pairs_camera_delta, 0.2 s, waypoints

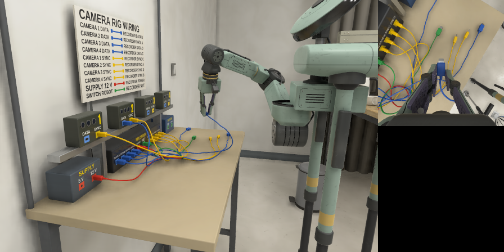R 77 -67 1166, -7 87 49, 97 -6 24, 17. Base. Camera 381, 0 -97 -23

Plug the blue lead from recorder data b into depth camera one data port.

position x=-28 y=+7 z=-47 rotation rx=-0.2 ry=-5.9 rz=-1.1 grip=-17
